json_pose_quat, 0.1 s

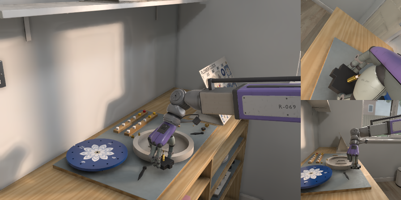R 626 54 68, 0 -1 -100, 20 98 -1, 51, tips 15 13 122, 24 79 123, 6 79 123, -8 28 69, -16 30 59. Base. Camera 139 887 650, 51 -79 -34, -84 -55 1
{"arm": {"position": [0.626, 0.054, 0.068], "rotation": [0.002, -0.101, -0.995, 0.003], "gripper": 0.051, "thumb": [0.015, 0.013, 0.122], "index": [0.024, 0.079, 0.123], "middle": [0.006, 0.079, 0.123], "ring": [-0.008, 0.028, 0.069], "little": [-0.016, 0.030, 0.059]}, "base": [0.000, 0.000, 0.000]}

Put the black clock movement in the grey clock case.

{"arm": {"position": [0.639, 0.031, 0.077], "rotation": [0.003, -0.302, -0.953, 0.003], "gripper": 0.036, "thumb": [0.017, 0.033, 0.118], "index": [0.023, 0.069, 0.122], "middle": [0.006, 0.069, 0.121], "ring": [-0.008, 0.028, 0.065], "little": [-0.016, 0.031, 0.058]}}
